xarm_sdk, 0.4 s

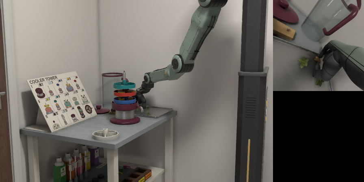R 617 -446 6, -1 -20 -98, 84 -53 10, 16, tips 22 32 129, 23 81 131, 8 52 89, -13 48 80. Camera -238 1842 548, 35 -92 -17, -93 -36 -1
arm.set_servo_cartesian([617.2, -446.5, 6.4, 174.0, 10.1, 56.8])
arm.set_gripper_position(119)
arm.move_thumb(21.9, 31.6, 128.7)
arm.move_index(22.9, 81.4, 130.5)
arm.move_middle(8.2, 52.2, 89.2)
arm.move_ring(-13.5, 48.3, 79.7)

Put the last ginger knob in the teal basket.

arm.set_servo_cartesian([617.9, -445.1, 6.1, 174.0, 10.1, 56.8])
arm.set_gripper_position(121)
arm.move_thumb(22.0, 31.4, 128.7)
arm.move_index(22.6, 81.4, 130.2)
arm.move_middle(8.2, 52.2, 89.3)
arm.move_ring(-13.5, 48.2, 80.0)
